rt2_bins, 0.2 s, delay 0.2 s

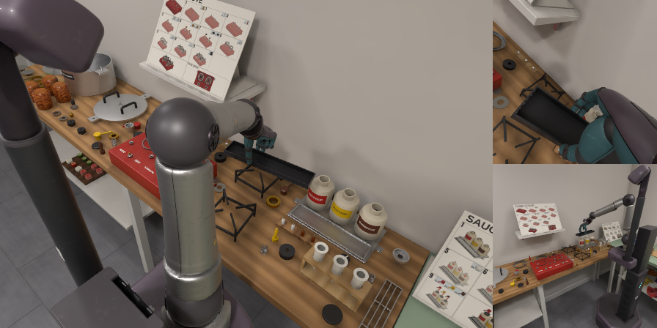R 499 205 298, 0 0 -100, 98 19 0, 53, tips 15 12 125, 23 81 125, 5 81 125, -10 43 56, -22 42 51. Base. Camera -148 -268 942, 60 47 -65, 65 -76 5

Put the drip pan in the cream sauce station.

0 129 128 117 128 128 128 152 128 128 128 128 128 128 128 128 128 128 128 128 128 128 128 128 128 128
